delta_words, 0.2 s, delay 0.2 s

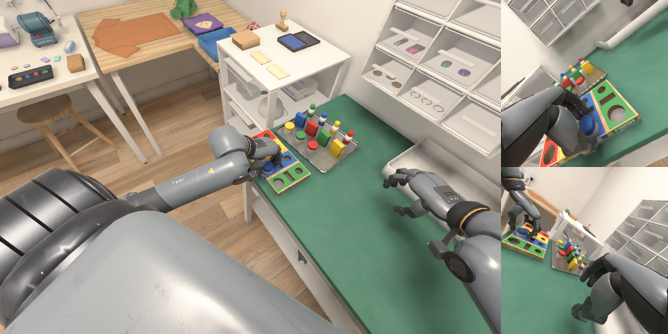R 355 474 233, -5 95 31, -13 -32 94, 44, tips 17 17 124, 26 77 125, 6 77 125, -15 77 121. L 54 564 385, 9 99 7, -79 11 -60, 45, tips 17 -16 124, 26 -77 125, 6 -77 125, -13 -41 66. Base. Camera 610, 0 83 56, 100 0 0

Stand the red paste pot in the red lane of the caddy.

R right 0t500500500i500499500m500500500r500499500 L left 1 up 11 open 1t500501500i500500500m500500500r500500500 B500500500
